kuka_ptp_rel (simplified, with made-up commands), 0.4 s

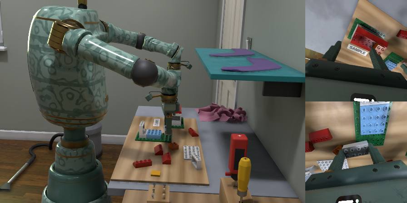R joints 76 19 -99 94 -137 91 44, 421 -49 75, 0 0 -100, -13 99 0, 63. L joints 76 55 -83 108 109 -104 100, 440 271 159, 0 1 -100, 24 -97 -1, 78. Torso joints 381. Base. Camera 433 -1426 551, -6 97 -25, 100 6 2

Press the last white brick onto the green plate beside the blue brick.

R: PTP_REL {A1 -2.39, A2 -7.04, A3 0.89, A4 -4.65, A5 -2.50, A6 1.53, A7 9.41}
R: GRIP(52.7)
